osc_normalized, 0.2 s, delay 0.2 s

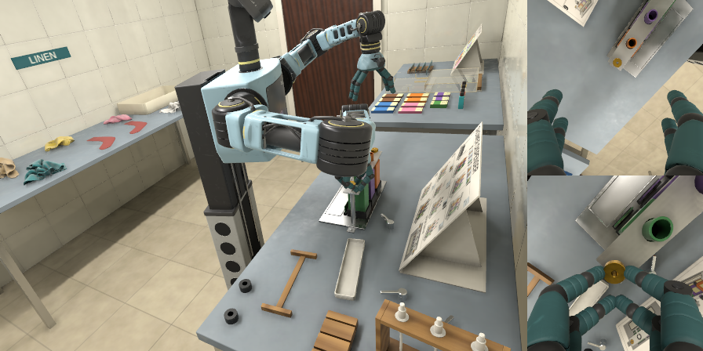R 322 -36 160, -4 8 -100, 86 52 1, 18, tips 18 -17 130, 19 16 130, -19 6 126, -19 -5 126. L 378 278 348, 0 0 -100, -93 -36 0, 112, tips 19 66 131, 19 -67 131, -19 -66 131, -19 66 131. Base. Camera 365 -917 686, -30 84 -46, 95 25 -17

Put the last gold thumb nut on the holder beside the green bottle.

[-0.002, -0.002, -0.006, 0.000, 0.000, -0.025, 0.95, 0.000, 0.000, 0.000, 0.000, 0.000, 0.000, 0.000, 0.000, 0.000, 0.000, 0.000, 0.000, 0.000, 0.000, 0.000, 0.000, 0.000, 0.000, -0.99, 0.000, 0.000, 0.000, 0.000, 0.000, 0.000, 0.000, 0.000, 0.000, 0.000, 0.000, 0.000, 0.000, 0.000, 0.000]
